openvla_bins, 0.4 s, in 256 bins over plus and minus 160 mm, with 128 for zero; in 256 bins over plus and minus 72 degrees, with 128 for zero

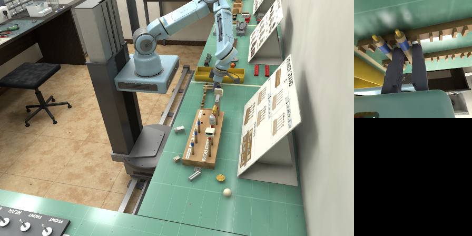R 184 -145 1344, -19 74 64, -19 61 -77, 14. Base. Camera 743, -7 -79 -61

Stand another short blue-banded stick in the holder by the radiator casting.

129 127 129 128 128 128 0 128 128 128
